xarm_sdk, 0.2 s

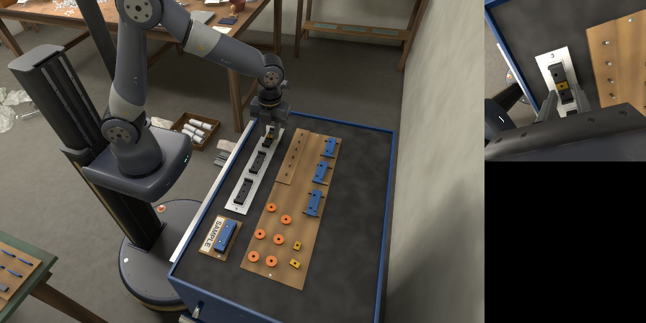R 459 185 39, 1 0 -100, 100 0 1, 32. Base. Camera 679 -470 678, -30 60 -74, 92 38 -7
arm.set_servo_cartesian([458.8, 184.8, 39.4, 179.6, 0.0, 89.8])
arm.set_gripper_position(249)
base.move(0.0, 0.0, 0.0)

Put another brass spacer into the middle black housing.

arm.set_servo_cartesian([479.7, 144.1, 39.8, 179.6, 0.0, 88.3])
